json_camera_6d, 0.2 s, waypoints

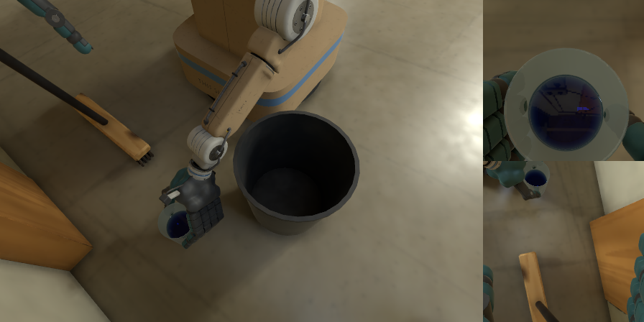R -409 -204 523, 13 78 61, -78 46 -42, 156, tips 0 -96 181, 43 93 184, 14 93 184, -14 93 184, -43 93 184. L -162 172 771, -31 80 52, -78 -52 33, 87, tips 0 61 181, 43 -52 184, 14 -53 184, -14 -52 184, -43 -52 184. Camera 833, -7 -47 -88
{"right": {"position": [-0.409, -0.204, 0.523], "rotation": [0.606, 0.423, -0.674, -0.784, 0.460, -0.416], "gripper": 0.156, "thumb": [0.000, -0.096, 0.181], "index": [0.043, 0.093, 0.184], "middle": [0.014, 0.093, 0.184], "ring": [-0.014, 0.093, 0.184], "little": [-0.043, 0.093, 0.184]}, "left": {"position": [-0.162, 0.172, 0.771], "rotation": [-0.539, 0.304, -0.785, -0.783, -0.524, 0.335], "gripper": 0.087, "thumb": [0.000, 0.061, 0.181], "index": [0.043, -0.052, 0.184], "middle": [0.014, -0.053, 0.184], "ring": [-0.014, -0.052, 0.184], "little": [-0.043, -0.052, 0.184]}}

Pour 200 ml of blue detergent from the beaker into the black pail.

{"right": {"position": [-0.409, -0.204, 0.523], "rotation": [0.606, 0.423, -0.674, -0.784, 0.460, -0.416], "gripper": 0.156, "thumb": [0.000, -0.096, 0.181], "index": [0.043, 0.093, 0.184], "middle": [0.014, 0.093, 0.184], "ring": [-0.014, 0.093, 0.184], "little": [-0.043, 0.093, 0.184]}, "left": {"position": [-0.163, 0.172, 0.771], "rotation": [-0.540, 0.304, -0.785, -0.783, -0.524, 0.336], "gripper": 0.070, "thumb": [0.000, 0.040, 0.179], "index": [0.043, -0.043, 0.183], "middle": [0.014, -0.044, 0.183], "ring": [-0.014, -0.043, 0.183], "little": [-0.043, -0.043, 0.183]}}
